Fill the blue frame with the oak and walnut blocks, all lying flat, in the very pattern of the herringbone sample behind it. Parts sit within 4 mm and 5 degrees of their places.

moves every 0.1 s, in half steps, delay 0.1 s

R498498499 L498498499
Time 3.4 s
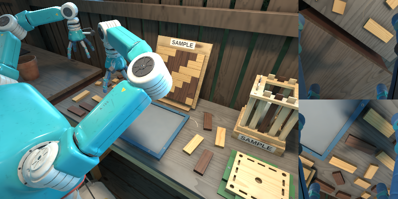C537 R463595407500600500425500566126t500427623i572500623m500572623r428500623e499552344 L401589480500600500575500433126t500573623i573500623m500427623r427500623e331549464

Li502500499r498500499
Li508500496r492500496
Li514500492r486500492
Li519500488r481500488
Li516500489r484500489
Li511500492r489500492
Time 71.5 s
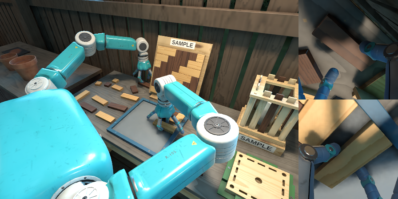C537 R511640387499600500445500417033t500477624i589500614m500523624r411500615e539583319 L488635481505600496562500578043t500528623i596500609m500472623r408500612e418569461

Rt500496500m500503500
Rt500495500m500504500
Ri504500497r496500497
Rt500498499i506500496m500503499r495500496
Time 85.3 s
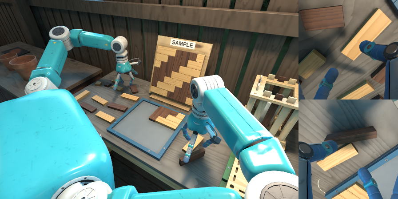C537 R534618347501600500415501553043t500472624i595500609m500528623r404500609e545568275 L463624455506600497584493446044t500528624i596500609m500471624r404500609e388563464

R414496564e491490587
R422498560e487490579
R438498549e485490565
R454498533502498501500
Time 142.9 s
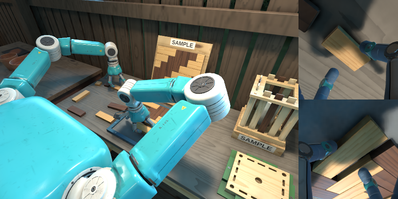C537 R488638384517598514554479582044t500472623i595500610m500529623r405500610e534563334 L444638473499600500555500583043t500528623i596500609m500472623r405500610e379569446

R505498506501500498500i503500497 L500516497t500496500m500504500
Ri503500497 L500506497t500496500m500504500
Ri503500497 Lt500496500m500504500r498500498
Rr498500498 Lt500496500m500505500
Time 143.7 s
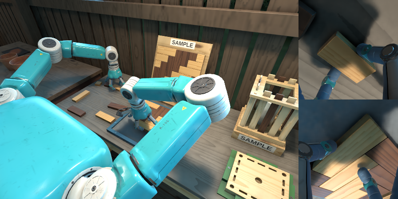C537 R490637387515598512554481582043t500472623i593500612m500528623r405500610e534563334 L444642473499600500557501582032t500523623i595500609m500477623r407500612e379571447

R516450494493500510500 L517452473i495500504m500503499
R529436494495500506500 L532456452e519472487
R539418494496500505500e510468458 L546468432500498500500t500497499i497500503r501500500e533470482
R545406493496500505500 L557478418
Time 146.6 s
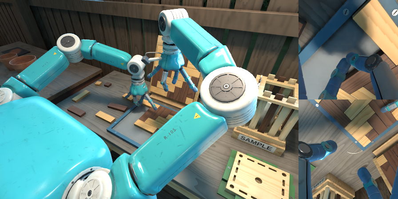C537 R516584382500600500555500584043t500472623i593500612m500528623r406500610e537549315 L483633418500600500554500584000t500505623i589500615m500495623r408500612e414563428

R552504439 L460474555t500518500i509500493m500478500r496500496
R561508426 L454474568t500519500m500478500r495500496
R567514420 L452474574i505500495m500485500
R567518420500498500500e522520412 L451470575
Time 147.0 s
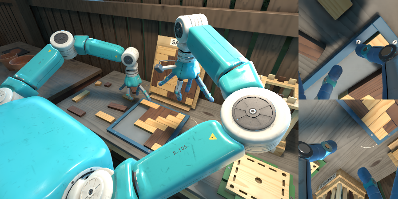C537 R528586369500600500555500584043t500472623i593500612m500528623r406500610e543552303 L475628432500600500554500584034t500524623i595500610m500477623r404500609e405561433

R565522421 L449470574i502500498
R563526422 L450470573500498500500i503500497
R563532422 L451470571
R562536424 L456472564
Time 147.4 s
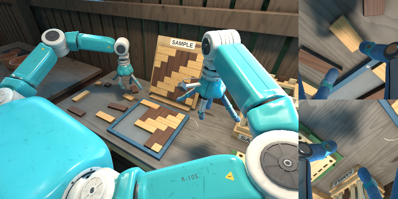C537 R545593349500600501554500584043t500472623i593500612m500528623r406500610e547559279 L463622450500600500554500584042t500528623i594500611m500472623r403500608e391560439

R560540427 L465478551
R560542427 L476482537
R558544433 L487490518
R552544439 L495494504
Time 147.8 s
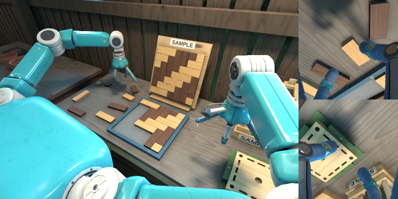C537 R557601336500600501554500584043t500472623i593500612m500528623r406500610e547564267 L457618459500600500554500584042t500528623i594500611m500472623r403500608e387560441

R541536450500498500500
R529524464
R513510482
R502502494
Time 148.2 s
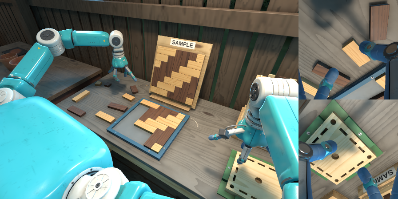C537 R565609326500600501553500585043t500472623i593500612m500528623r406500610e544568257 L457618459500600500554500584042t500528623i594500611m500472623r403500608e387560441

hold
hold
L517516473496506495500
L534538446494512491500
L535558444493512490500e514520505
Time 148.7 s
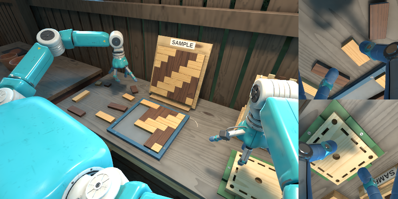C537 R565609326500600500553500585043t500472623i593500612m500528623r406500610e544568257 L459620457501600499555500583043t500528623i594500611m500472623r403500608e387561441

L527562455493512490500
L513542475
L504512491
hold
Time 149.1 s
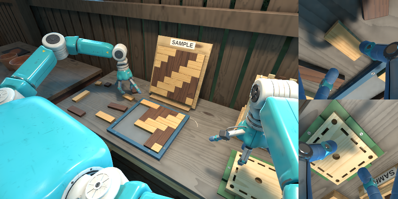C537 R565609326500600500553500585043t500472623i593500612m500528623r406500610e544568257 L465632447507600494562500579043t500528623i594500611m500472623r403500608e390565442

L498496499
hold
hold
L497526500508500499500
L498552503515500496500t500495500i502500498m500504500
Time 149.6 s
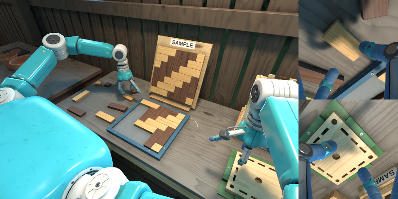C537 R565609326500600500553500585043t500472623i593500612m500528623r406500610e544568257 L465633447508600495562499579043t500528623i594500611m500472623r403500608e390566442

L499548502512500497500m500505500
L500526500t500495500
L498512499t500495500m500505500
Lt500495500i503500497m500505500
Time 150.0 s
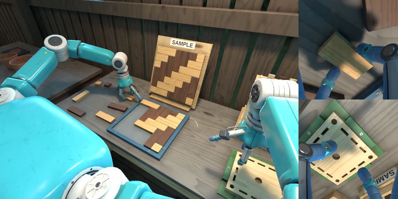C537 R565609326500600500553500585043t500472623i593500612m500528623r406500610e544568257 L465641448509600502562493578034t500523623i593500611m500475623r403500608e390568443

Lt500499499m500502499
Lt500497498i502500498m500504498r503500502
L498496499i501500499r504500503
L498480499t500496499i500500499m500505499r505500504
L501460496i500500499
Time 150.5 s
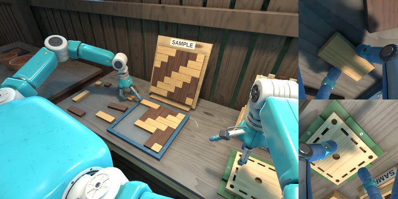C537 R565609326500600500553500585043t500472623i593500612m500528623r406500610e544568257 L465642448509600502562493578031t500522623i592500612m500477623r406500610e390568443

L511452481500498503500r503500503
L524456460499494504500t500499500i502500499r503500503
L541468433498494506500t500499501i507500494m500501501r495500496
L551478419498496506500t500497501m500503501
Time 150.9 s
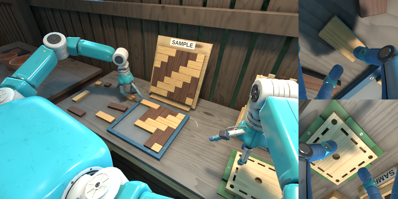C537 R565609326500600500553500585043t500472623i593500612m500528623r406500610e544568257 L469633442507600502559495580023t500518622i590500614m500481622r409500613e396563439

L534490443t500497501
Lt500495500m500505500
Lt500495500m500505500
Lt500495500m500505500
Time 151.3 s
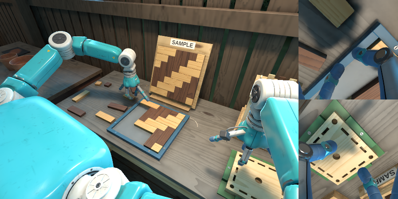C537 R565609326500600500553500585043t500472623i593500612m500528623r406500610e544568257 L475631432505600501559497581018t500515623i596500609m500484623r404500609e401562436

Lt500495500m500505500
Lt500495500m500505500
Lt500495500m500505500
Lt500495500m500506500
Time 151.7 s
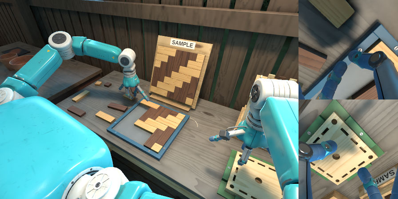C537 R565609326500600500553500585043t500472623i593500612m500528623r406500610e544568257 L474631432505600501559497581005t500508623i596500608m500490623r404500609e401562436

Lt500495500m500506500
Lt500499499m500503499
Lt500496498i497500502m500506497r501500501
Lt500495498i495500504m500507497r503500502
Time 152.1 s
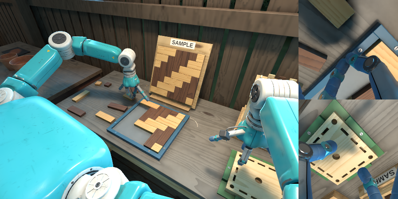C537 R565609326500600500553500585043t500472623i593500612m500528623r406500610e544568257 L474631432505600501559497581000t500505623i596500609m500494624r404500609e401563436

Li495500504m500506497r503500503
L496498505t500501499i498500502m500501498r502500501
L491498513498500499500t500513500i502500499m500489499r499500499
L486498522497502498500t500520500i504500497m500480500r497500498
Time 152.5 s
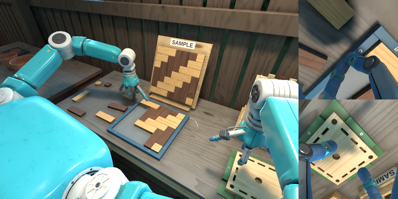C537 R565609326500600500553500585043t500472623i593500612m500528623r406500610e544568257 L474631433505600501559497581000t500505623i592500612m500494623r407500611e401563437

L484496526497502498500t500520500i504500497m500479501
L483496527t500514499m500484500
L482500529497502500500m500492500
L482504529496502499500t500503500r499500499
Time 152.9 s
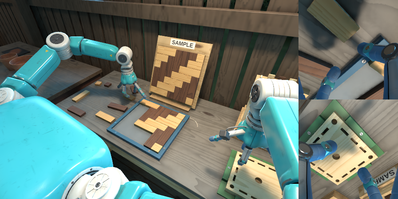C537 R565609326500600500553500585043t500472623i593500612m500528623r406500610e544568257 L471631439506600499560498580038t500526623i596500609m500474623r405500610e397564439

L483506527
L484506526497500498500r498500498
L485508524
L488508521498502499500
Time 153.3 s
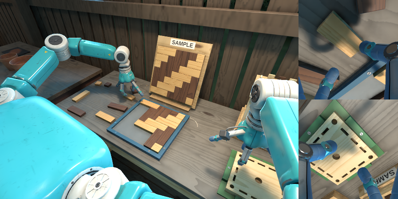C537 R565609326500600500553500585043t500472623i593500612m500528623r406500610e544568257 L467633445507600495560499580042t500528623i596500609m500472623r405500610e393566442

L489506515498502499500
L495502506
L499498502498500499500
hold
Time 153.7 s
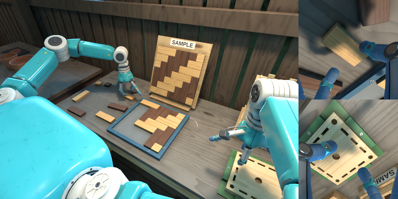C537 R565609326500600500553500585043t500472623i593500612m500528623r406500610e544568257 L466635448508600494561500579042t500528623i596500609m500472623r405500610e391568443

L498498499
hold
L497514498
L497536498500502500500t500497500m500503500
L498538499t500495500m500505500
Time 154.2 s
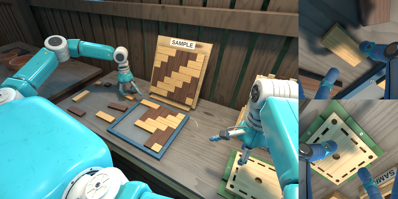C537 R565609326500600500553500585043t500472623i593500612m500528623r406500610e544568257 L465636448508600494561500579042t500528623i596500609m500472623r405500610e390569443

L498526499t500495500m500505500
L500512497t500495500m500505500
Lt500495500m500505500
Lt500498499m500504499r499500499
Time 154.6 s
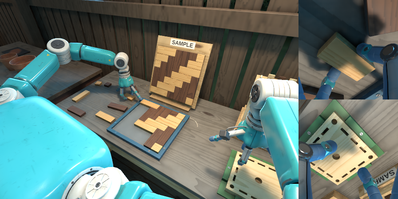C537 R565609326500600500553500585043t500472623i593500612m500528623r406500610e544568257 L465643448508600494562500579033t500523623i596500609m500476623r405500610e391572444

Lt500497499i499500501m500505498r501500500
Li498500502r501500501
L498484499i497500502r501500501
L500464497i497500502m500504498
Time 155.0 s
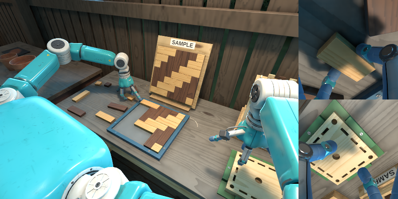C537 R565609326500600500553500585043t500472623i593500612m500528623r406500610e544568257 L465643448508600494562500579032t500523624i595500610m500477623r408500612e391572444

L507454487500498500500
L513456475t500497498i496500503r501500500
L524462456502496501500
L537466438
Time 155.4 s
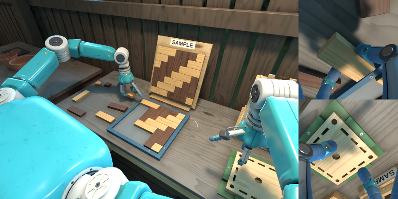C537 R565609326500600500553500585043t500472623i593500612m500528623r406500610e544568257 L467635444508600494560500580032t500523623i591500613m500477623r409500613e392568443

L543480427500496500500r503500502
L544494426500496500500e547486472
L543504427500496500500
L540506430500496500500
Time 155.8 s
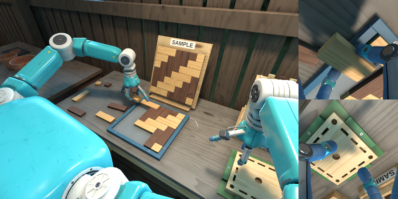C537 R565609326500600500553500585043t500472623i593500612m500528623r406500610e544568257 L477632429507600494558500581032t500523623i588500615m500477623r411500614e401564437

L531506443500496500500
L522504459500496500500
L513500475
L504498491
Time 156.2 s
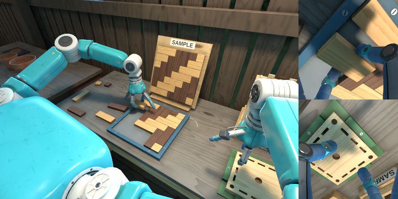C537 R565609326500600500553500585043t500472623i593500612m500528623r406500610e544568257 L483633418507600495556501583032t500523623i588500615m500477623r412500615e409564432

hold
hold
hold
L501514498500498500500
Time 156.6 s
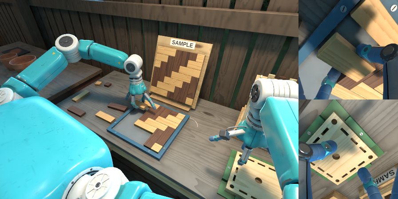C537 R565609326500600500553500585043t500472623i593500612m500528623r406500610e544568257 L484633418507600494556501583032t500523623i588500615m500477623r412500615e410564432

L501530498
L502524497
L502510497
L502506497
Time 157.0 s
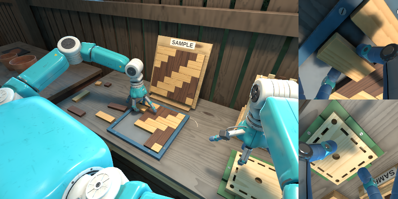C537 R565609326500600500553500585043t500472623i593500612m500528623r406500610e544568257 L484639417507600494555501584032t500523623i588500615m500477623r412500615e411567432

L500510497
L500508497
L500506497t500498499m500503499
Lt500499500m500501500
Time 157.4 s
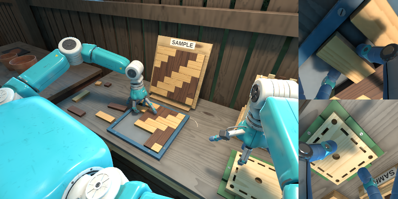C537 R565609326500600500553500585043t500472623i593500612m500528623r406500610e544568257 L485640417507600495555501584032t500523623i588500615m500477623r412500615e412568432

Lt500501500m500499500
Lt500502500m500498500
Lt500504500m500497500
Lm500497500
Li503500498m500497500r497500498
